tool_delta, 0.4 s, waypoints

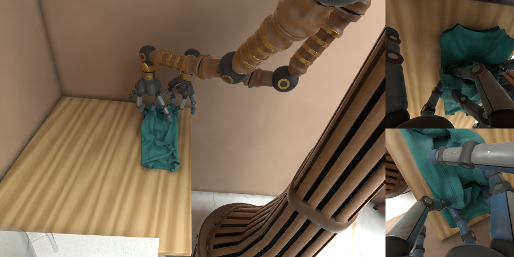R -11 744 1040, -23 96 -16, -40 5 91, 2, tips 0 -12 176, 116 0 177, 0 10 175, -116 0 177. L -133 742 1018, 2 100 -6, 63 3 78, 27, tips 0 23 178, 141 0 162, 0 -24 179, -142 0 161. Camera 827, 7 63 77, 99 -12 0

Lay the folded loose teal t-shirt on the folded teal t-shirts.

R500500500500500500498t500501499i500500500m500499499r501500500 L499500501500500500515t500511501i505500495m500495501r496500496
